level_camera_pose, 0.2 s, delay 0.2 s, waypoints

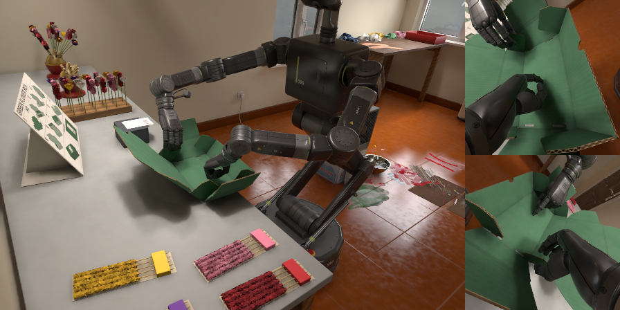R -194 602 1099, -15 99 -3, 58 6 -81, 26, tips 16 28 124, 21 68 125, 4 70 125, -12 69 122, -27 70 109. L -5 662 953, 9 99 -6, 80 -11 -59, 0, tips 33 -78 95, 29 -110 121, 6 -40 64, -9 -38 59, -21 -37 55. Base. Camera 1439, 3 50 87, 100 -6 0
R451651525485599497558506419026t500500500i500500500m500500500r500500500l500500500 L499665488509599494580489441000t500500500i500500500m500500500r500500500l500500500 B500500500

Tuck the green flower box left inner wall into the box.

R451653525485599497558506419023t499501501i500497501m500496501r500495500l500495500 L500668488513599491580484442000t500499500i498508503
